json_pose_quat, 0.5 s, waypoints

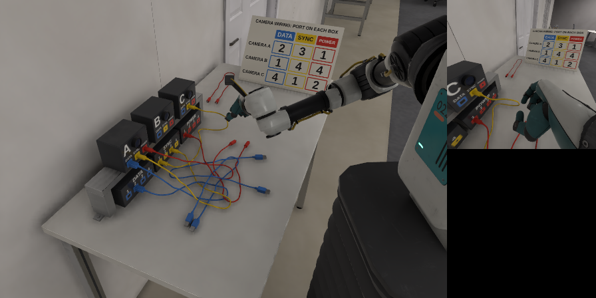R 347 -583 137, 53 -29 -79, -37 -92 9, 8, tips 18 31 106, 18 64 108, 7 44 74, -10 40 66, -22 39 60. Base. Camera 398 350 722, -3 -79 -62, -100 3 1
{"arm": {"position": [0.347, -0.583, 0.137], "rotation": [0.102, 0.933, -0.165, 0.304], "gripper": 0.008, "thumb": [0.018, 0.031, 0.106], "index": [0.018, 0.064, 0.108], "middle": [0.007, 0.044, 0.074], "ring": [-0.010, 0.040, 0.066], "little": [-0.022, 0.039, 0.060]}, "base": [0.000, 0.000, 0.000]}

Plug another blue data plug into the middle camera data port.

{"arm": {"position": [0.380, -0.562, 0.163], "rotation": [0.072, 0.930, -0.214, 0.290], "middle": [0.006, 0.043, 0.074], "ring": [-0.010, 0.040, 0.065], "little": [-0.021, 0.039, 0.060]}}
